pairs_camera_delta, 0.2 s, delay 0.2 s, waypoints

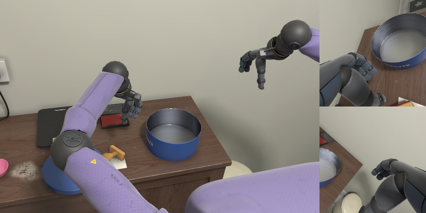R 284 -92 944, -6 81 59, -27 -58 77, 83, tips 17 -11 104, 26 92 107, 7 92 107. L -103 36 1032, -18 89 42, -41 32 -85, 42, tips 17 -11 106, 26 -69 106, 7 -69 106. Camera 784, 6 -80 -59

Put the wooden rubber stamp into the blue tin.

R: position x=+0 y=+0 z=+0 | L: position x=-30 y=+36 z=+7 rotation rx=-6.2 ry=+6.5 rz=+7.7 grip=-1 thumb thumb_x=+0 thumb_y=+0 thumb_z=+0 index index_x=+0 index_y=+0 index_z=+0 middle middle_x=+0 middle_y=+0 middle_z=+0
